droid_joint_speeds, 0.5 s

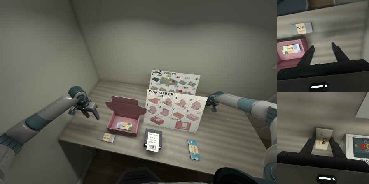R joints 53 60 -88 63 -110 34 -144, 643 -646 18, 38 -14 -91, 34 94 0, 57. L joints 39 45 -51 108 58 -98 32, 533 293 131, 0 0 -100, 28 96 0, 70. Torso joints 882. Base. Camera 135 -8 807, 68 -6 -73, -9 -100 0

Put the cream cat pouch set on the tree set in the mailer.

[0.14, 0.18, 0.02, 0.30, -0.05, 0.19, 0.05, 0.58, 0.00, 0.00, 0.00, 0.00, 0.00, 0.00, 0.00, 0.45, 0.000, 0.000, 0.000, 0.000]
